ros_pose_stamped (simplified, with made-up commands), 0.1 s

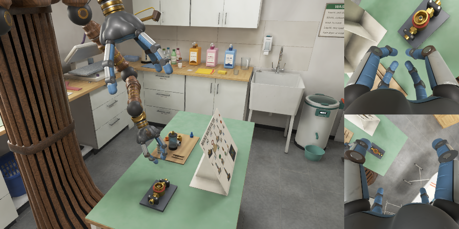R 713 -291 647, 34 -3 -94, -16 -99 -3, 195, tips 0 -110 179, 109 0 179, 0 109 179, -109 0 179. L 625 25 116, 53 -19 -83, -15 -98 13, 37, tips 0 29 179, 29 0 179, 0 -28 179, -28 0 179. Base. Camera 1048 -891 847, -32 84 -43, 94 35 0
right_pose: {position: {x: 0.7130, y: -0.2910, z: 0.6473}, orientation: {x: -0.982, y: 0.081, z: -0.172, w: 0.000}}
right_gripper: {position: 0.1954}
right_thumb: {thumb_x: 0.0000, thumb_y: -0.1096, thumb_z: 0.1789}
right_index: {index_x: 0.1094, index_y: 0.0000, index_z: 0.1790}
right_middle: {middle_x: 0.0000, middle_y: 0.1094, middle_z: 0.1790}
right_ring: {ring_x: -0.1094, ring_y: 0.0000, ring_z: 0.1790}
left_pose: {position: {x: 0.6250, y: 0.0246, z: 0.1162}, orientation: {x: 0.955, y: -0.055, z: 0.280, w: 0.082}}
left_gripper: {position: 0.0371}
left_thumb: {thumb_x: 0.0000, thumb_y: 0.0287, thumb_z: 0.1792}
left_index: {index_x: 0.0287, index_y: 0.0000, index_z: 0.1787}
left_middle: {middle_x: -0.0002, middle_y: -0.0279, middle_z: 0.1786}
left_ring: {ring_x: -0.0276, ring_y: 0.0001, ring_z: 0.1788}
base: {forward: 0.0000, left: 0.0000, turn_left: 0.000}

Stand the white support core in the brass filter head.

right_pose: {position: {x: 0.7128, y: -0.2911, z: 0.6472}, orientation: {x: -0.982, y: 0.081, z: -0.172, w: -0.001}}
left_pose: {position: {x: 0.6057, y: 0.0670, z: 0.1151}, orientation: {x: 0.958, y: -0.071, z: 0.269, w: 0.071}}
left_gripper: {position: 0.0380}
left_thumb: {thumb_x: 0.0000, thumb_y: 0.0291, thumb_z: 0.1793}
left_index: {index_x: 0.0292, index_y: 0.0000, index_z: 0.1788}
left_middle: {middle_x: -0.0002, middle_y: -0.0286, middle_z: 0.1789}
left_ring: {ring_x: -0.0283, ring_y: 0.0001, ring_z: 0.1791}
base: {forward: -0.0001, left: 0.0001, turn_left: 0.000}
